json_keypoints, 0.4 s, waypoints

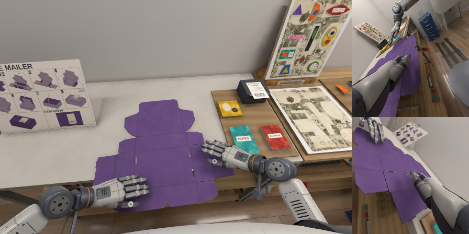R 367 -214 855, 18 21 -96, 65 71 27, 27, tips 55 104 74, 27 143 97, 5 149 106, -17 144 98, -39 119 90. L 275 165 837, 5 -17 -98, -26 95 -18, 21, tips 56 -104 74, 26 -141 98, 6 -139 115, -18 -145 98, -39 -119 90. Base. Head -6 52. Camera 125 -8 1502, 61 -6 -79, -10 -100 0
{"right": {"points": [345.2, -238.5, 969.9, 351.7, -230.6, 848.0, 382.3, -196.9, 861.0], "thumb": [55.4, 103.7, 74.1], "index": [27.0, 142.9, 97.4], "middle": [5.2, 149.3, 106.0], "ring": [-17.0, 144.5, 98.1], "little": [-39.2, 119.4, 89.5]}, "left": {"points": [268.9, 185.6, 955.3, 269.7, 184.5, 833.5, 280.3, 145.2, 841.0], "thumb": [55.6, -103.7, 74.3], "index": [26.2, -141.5, 98.2], "middle": [6.4, -138.7, 115.0], "ring": [-17.8, -144.5, 98.1], "little": [-39.0, -119.0, 90.0]}, "base": [0.0, 0.0, 0.000], "head": [-0.099, 0.906]}

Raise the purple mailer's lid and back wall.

{"right": {"points": [452.4, -301.0, 976.6, 457.3, -289.7, 854.7, 478.4, -247.4, 869.5], "thumb": [56.2, 104.2, 74.2], "index": [26.8, 143.0, 97.2], "middle": [4.3, 153.3, 102.0], "ring": [-17.3, 144.2, 98.3], "little": [-39.5, 122.8, 85.0]}, "left": {"points": [249.3, 158.1, 933.4, 248.1, 160.0, 811.3, 256.4, 115.5, 819.1], "thumb": [55.7, -103.7, 74.2], "index": [26.2, -143.5, 97.2], "middle": [5.3, -146.7, 108.9], "ring": [-17.8, -144.7, 97.9], "little": [-40.0, -123.0, 85.0]}, "base": [0.0, -0.1, 0.000]}
